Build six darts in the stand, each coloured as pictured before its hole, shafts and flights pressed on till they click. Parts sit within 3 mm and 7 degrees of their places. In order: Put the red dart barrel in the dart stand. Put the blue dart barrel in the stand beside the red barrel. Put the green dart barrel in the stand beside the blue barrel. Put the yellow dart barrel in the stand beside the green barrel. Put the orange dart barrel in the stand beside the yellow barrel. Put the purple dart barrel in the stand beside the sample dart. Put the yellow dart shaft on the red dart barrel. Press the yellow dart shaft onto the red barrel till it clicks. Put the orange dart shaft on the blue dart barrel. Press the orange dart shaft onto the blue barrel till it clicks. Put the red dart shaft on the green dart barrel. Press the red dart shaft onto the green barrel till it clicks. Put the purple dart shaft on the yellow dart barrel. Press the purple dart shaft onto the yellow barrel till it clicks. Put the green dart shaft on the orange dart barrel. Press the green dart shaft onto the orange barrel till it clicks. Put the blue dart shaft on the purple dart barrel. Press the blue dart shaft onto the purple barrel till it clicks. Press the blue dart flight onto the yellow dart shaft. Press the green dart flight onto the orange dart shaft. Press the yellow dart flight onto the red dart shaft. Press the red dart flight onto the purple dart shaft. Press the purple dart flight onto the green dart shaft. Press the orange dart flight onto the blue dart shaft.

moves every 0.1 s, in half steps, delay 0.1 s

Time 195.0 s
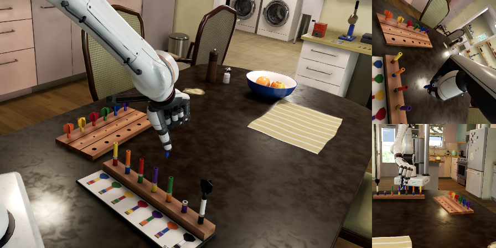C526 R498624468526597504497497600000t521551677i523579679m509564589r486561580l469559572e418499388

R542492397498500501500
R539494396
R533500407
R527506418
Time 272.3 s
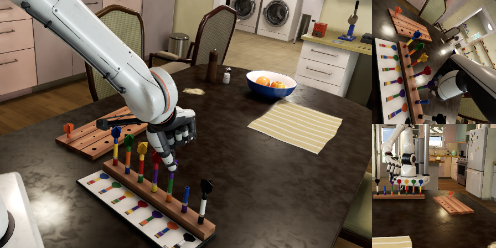C526 R500622443530595506501494600000t521554676i523580678m510564589r485561579l469559572e408497382

Rt500499500i500502500
Rt500498500i499502500
R499500498t500489500i498510499m500497504r500497504l501498505
Rt501481500i498518499m500499505r500498504
R499494498t501481500i499518500m499498510r500497509l501498508
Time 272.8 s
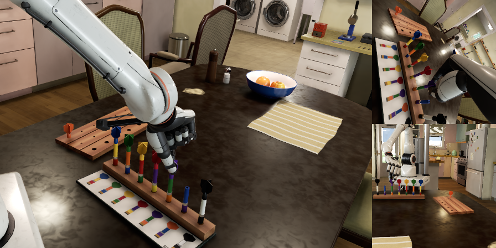C526 R499622443530595505501494600006t521547676i522586677m510563591r485560582l469558574e408497382

R500484500t501490501i500509501m499501507r500500506l501499506
R500466500m499500504r500499504
R496454501500498500500m500500503r500500503l501500502
R475450520500488500500t500501500m500500503r500500503l500500503
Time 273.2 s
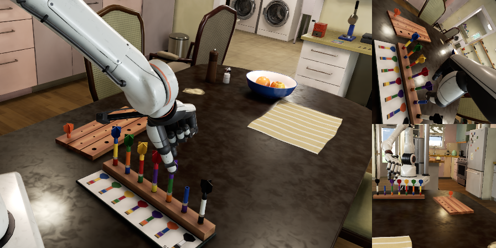C526 R499617443530595506501494600027t521533677i522600678m509562599r486558589l469556581e405497381

R453456541498478501500m500500503r500500503
R435474557498470501500m500500503r500500503
R426492565498464501500m500500503r500499502l501499501
R423502567498462501500m500500503
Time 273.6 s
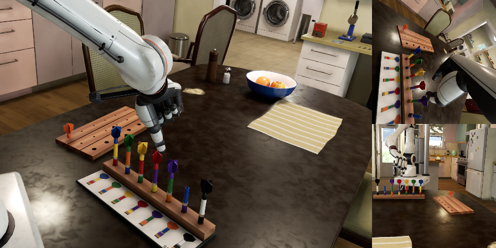C526 R488610453529595510483495598026t522533677i522600678m509562603r486558593l469556584e399498378

R422504569500462503500r500499501
R423504567500462503500
R422502569500462503500m500500501
R423502567500462503500
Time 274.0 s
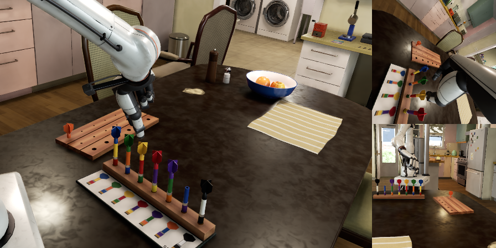C526 R471610468525596515456497590026t522534677i522600678m509562605r486557594l470555585e401497378

R425504569500462503500
R425504569500462503500
R422504569500462503500
R422504569501462502500
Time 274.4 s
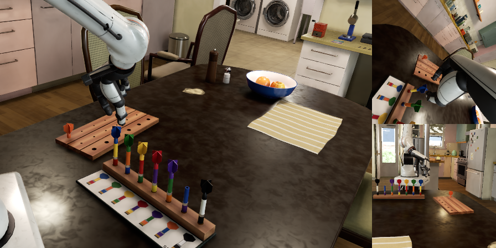C526 R455611483520596519432499574026t522534677i522600678m509562605r486557594l470555585e407497383

R423506567501462502500
R426510567500462503500
R425512569501462504500
R422518569501462502500
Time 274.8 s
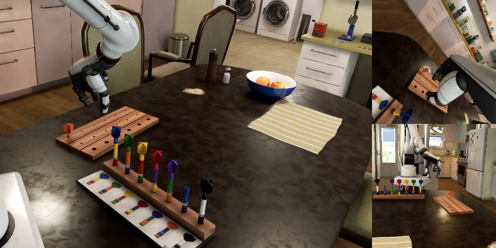C526 R438613499513597522414500551026t522534677i522600678m509562605r486557594l470555585e412499393

R423524567501464502500
R423534567501464502500
R429544565501464502500
R443552553501470502500
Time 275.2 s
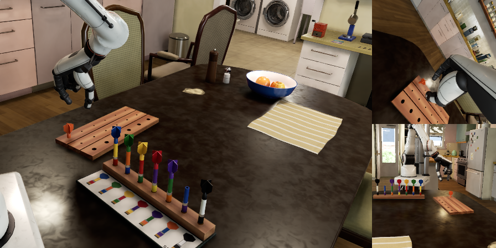C526 R421619514507597524403501526026t522534677i522600678m509562605r486557594l470555585e416503409

R458558537501480502500
R475554520503488503500
R488546508504494502500
R497530503503498500500
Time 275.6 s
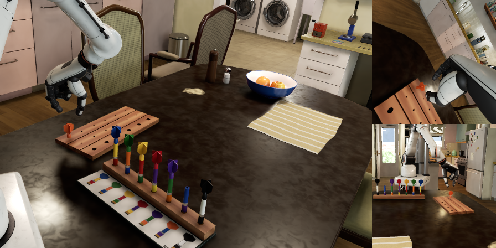C526 R413631521503597525401500512026t522534677i522600678m509562605r486557594l470555585e418510423

R497516500
hold
R500500497
hold
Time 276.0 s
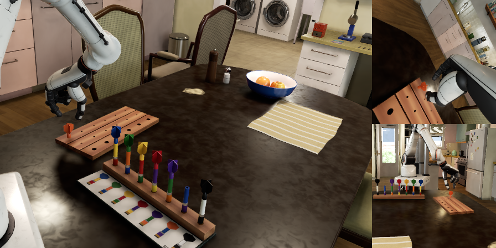C526 R412634522504597525401501512026t522534677i522600678m509562605r486557594l470555585e418511426

hold
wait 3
R497514497t500505500i500495500
R495530497
R495540497t500505500i500495500
